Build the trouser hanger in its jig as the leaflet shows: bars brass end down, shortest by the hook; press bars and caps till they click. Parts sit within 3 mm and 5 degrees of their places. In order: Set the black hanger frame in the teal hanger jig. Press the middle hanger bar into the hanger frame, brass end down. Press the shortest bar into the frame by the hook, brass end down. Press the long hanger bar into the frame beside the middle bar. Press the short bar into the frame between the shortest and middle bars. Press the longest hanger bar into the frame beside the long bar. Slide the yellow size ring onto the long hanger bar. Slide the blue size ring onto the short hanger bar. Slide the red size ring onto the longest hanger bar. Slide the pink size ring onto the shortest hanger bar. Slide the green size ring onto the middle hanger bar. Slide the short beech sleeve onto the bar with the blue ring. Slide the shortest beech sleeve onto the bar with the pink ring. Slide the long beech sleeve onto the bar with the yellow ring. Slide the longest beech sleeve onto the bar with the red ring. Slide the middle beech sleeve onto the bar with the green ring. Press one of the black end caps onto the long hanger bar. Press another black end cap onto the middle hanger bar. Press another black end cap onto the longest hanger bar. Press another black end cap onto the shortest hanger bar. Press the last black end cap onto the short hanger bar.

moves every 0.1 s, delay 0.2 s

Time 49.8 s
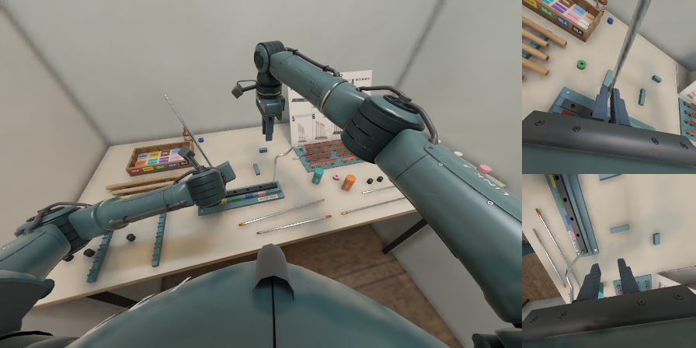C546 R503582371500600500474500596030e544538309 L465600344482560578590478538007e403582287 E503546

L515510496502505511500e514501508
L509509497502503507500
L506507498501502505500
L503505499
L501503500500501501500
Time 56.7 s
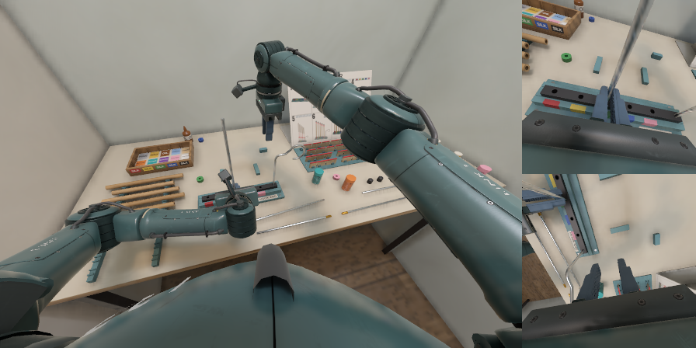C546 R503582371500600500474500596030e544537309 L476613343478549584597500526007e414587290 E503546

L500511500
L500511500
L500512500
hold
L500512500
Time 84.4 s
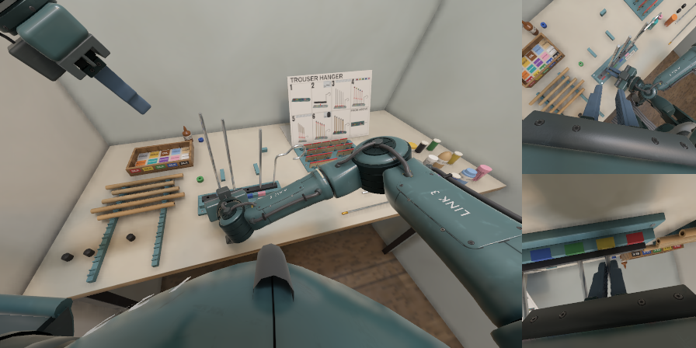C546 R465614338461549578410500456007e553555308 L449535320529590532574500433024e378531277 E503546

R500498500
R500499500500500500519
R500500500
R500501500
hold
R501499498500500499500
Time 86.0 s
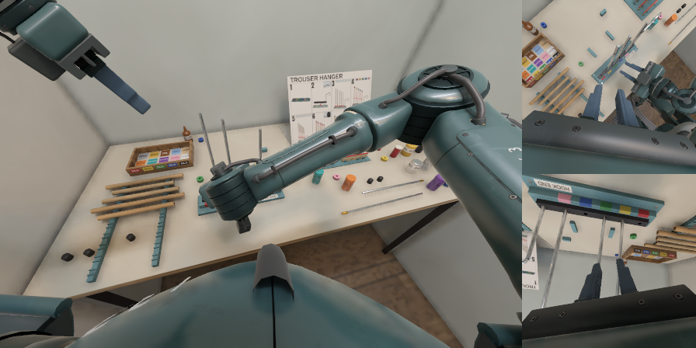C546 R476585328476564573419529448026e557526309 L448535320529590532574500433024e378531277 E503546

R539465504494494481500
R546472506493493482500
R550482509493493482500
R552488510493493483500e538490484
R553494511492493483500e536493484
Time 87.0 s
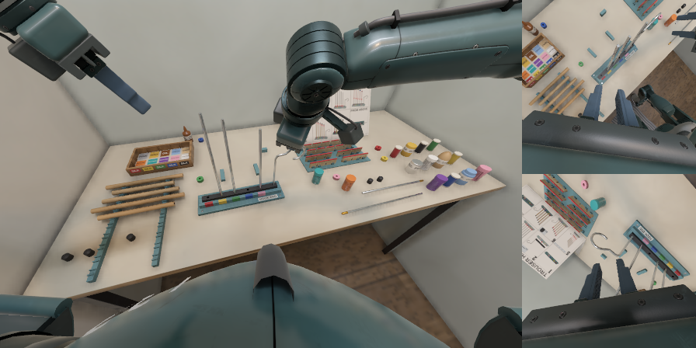C546 R520562336508584553464553423026e590507295 L448535320529590532574500433024e378531277 E503546

R554504512489491485500e521502486
R553503512489491486500e519504487
R553504512488491486500e517506489
R553505512488491487500e514505490
R553506511487491487500
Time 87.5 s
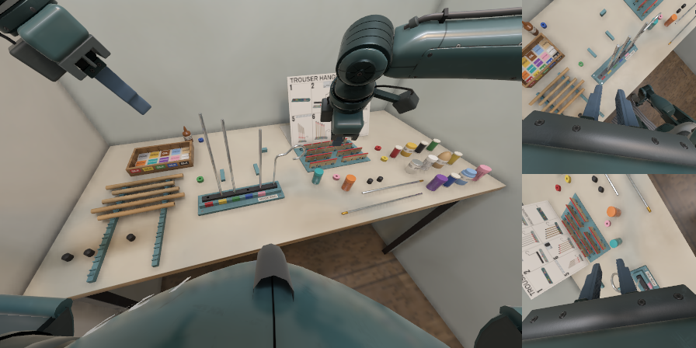C546 R548564343524589540490543410026e602510289 L448535320529590532574500433024e378531277 E503546

R553507511487491488500
R552510511486490488500
R552513510486490489500
R551515510486491490500e504506499
R551517509487492491500
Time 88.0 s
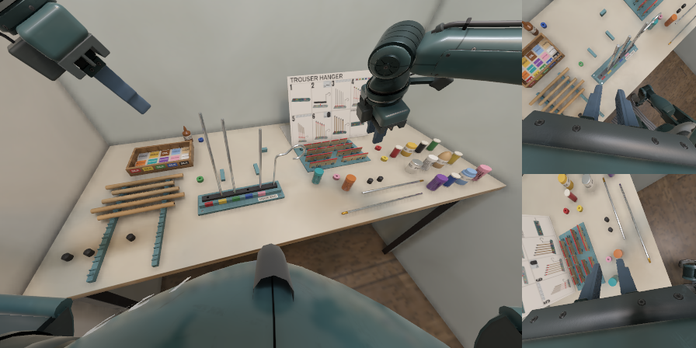C546 R575567349539589524513520403026e609514285 L448535320529590532574500433024e378531278 E503546

R550519510491495494500
R551524510496497497500
R550528510
R548530510e510514494
R546532509
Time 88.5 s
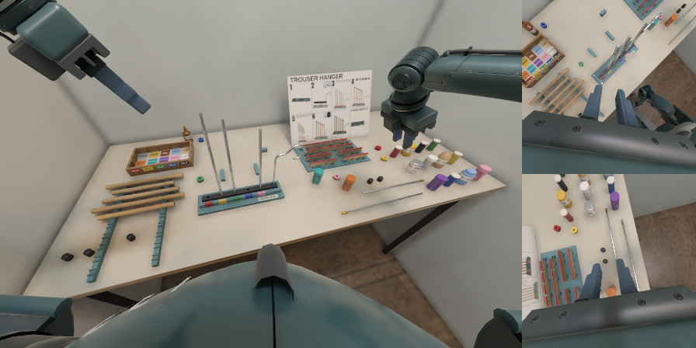C546 R602577355548587512526499403026e613519283 L448535320529590532574500433024e378531277 E503546

R545534509
R545536508
R543536508
R543537508
R541538508
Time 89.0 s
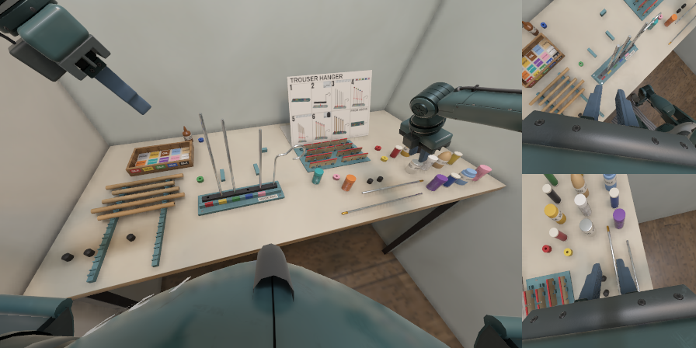C546 R626594360548587512526499404026e616528282 L448535320529590532574500433024e378531277 E503546

R532539507e492521512
R521537505
R510524503
R502509502
hold
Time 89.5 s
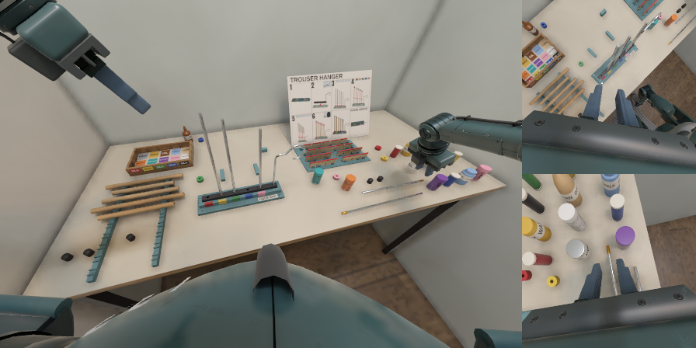C546 R645614363548587512526499404026e614539286 L448535320529590532574500433024e378531277 E503546

hold
hold
R500500500
R501508500500501500500
R502521501
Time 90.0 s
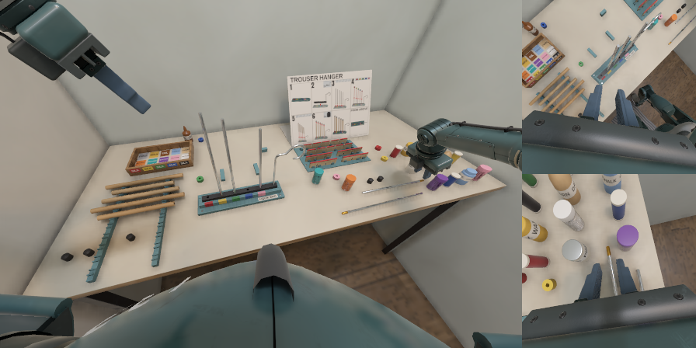C546 R646616363548587513527500404026e613541287 L448535320529590532574500433024e378531278 E503546

R501528501500501500500
R501523501
R500515500
R500511500
R500507500
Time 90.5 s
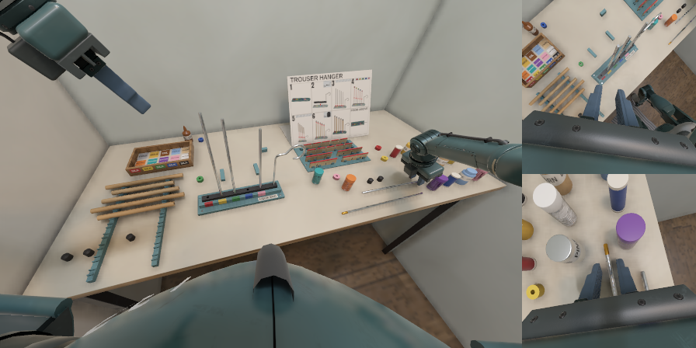C546 R646626364548587512525500403026e611546289 L448535320529590532574500433024e378531278 E503546

R500504500
hold
hold
R500502500500500500475
R500501500
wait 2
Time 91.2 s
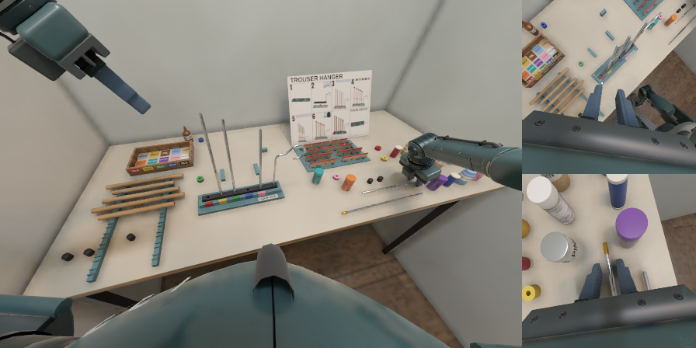C546 R646627364549586513525500403024e610548290 L449535320529590533574500433024e378531278 E503546

hold
R500498500
R497482497502502501500
R493464493505504502500e520471481
R484457484510506505500e529466468
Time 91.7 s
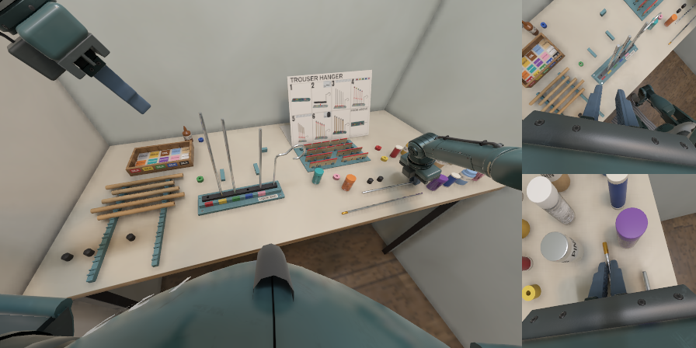C546 R646627364549586513525500403007e610548289 L448535320529590532574500433024e378531278 E503546

R475462476513508507500
R467468473514510509500
R461472475515511510500
R456478479514511510500
R451484483514510510500
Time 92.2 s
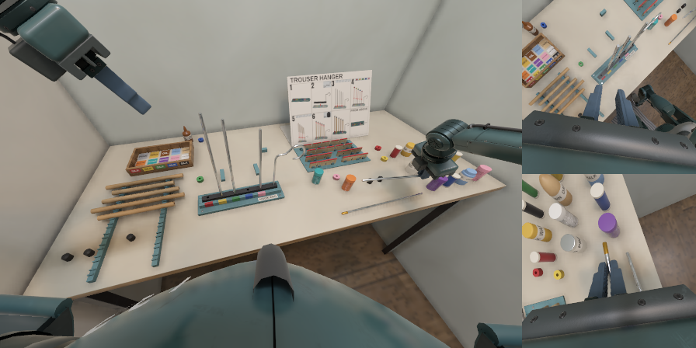C546 R636609355542587523513519403007e624535273 L448535320529590532574500433024e378531277 E503546

R447488487513510511500
R446491488513510511500e503498492
R445493490513510512500e501497497
R445494491513510513500
R444495493512510513500
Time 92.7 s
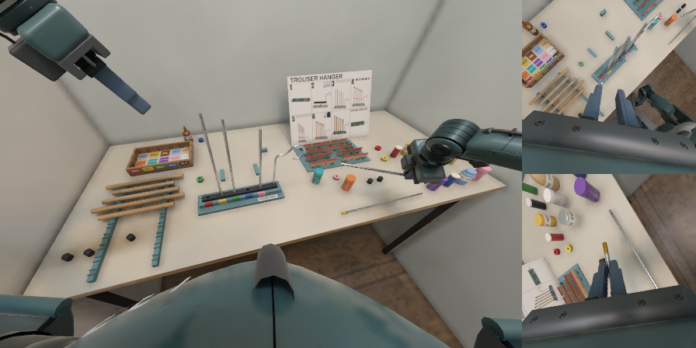C546 R611600346532587538490543411007e630534261 L448535320529590532574500433024e378531277 E503546

R444496494512509513500
R444497494511509514500
R445497493511509514500e490500520
R444497493511509515500
R444496494510509515500
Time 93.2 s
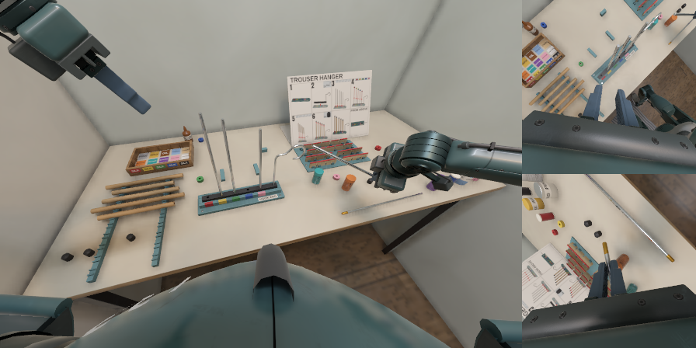C546 R582598341520583552463556426007e628534266 L448535320529590532574500433024e378531277 E503546

R444496494509509516500
R444497495509508516500
R443498496509508517500e474510534
R444498498509507517500e471510534
R444499499509507517500e467514534 Le499500499
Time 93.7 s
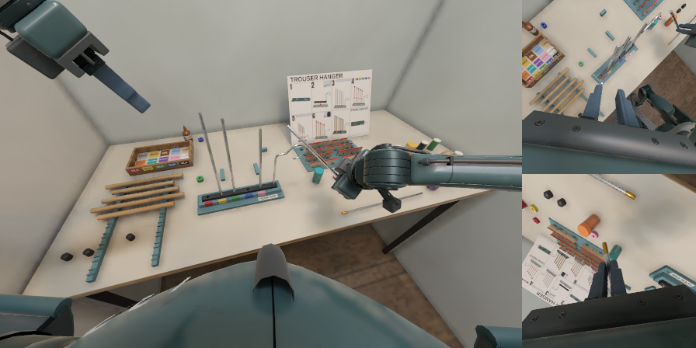C546 R553595337507576564438554443007e619536280 L448534320529590532574500433024e378531278 E503546

R444500500508507517500e464519532
R444502503507507518500e461523529
R444503505507506518500e460525525
R444505508507506518500e459525522
R445506511506505518500e459526517
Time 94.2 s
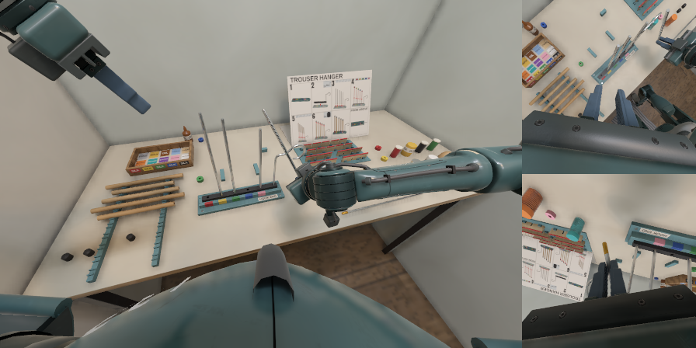C546 R524596337494567574417538459007e601545297 L448535320529590532574500433024e378531277 E503546

R446507513506505519500e461528512
R448510513506504519500e463527508
R459514511504503515500
R473516508503502511500
R485513505502501507500
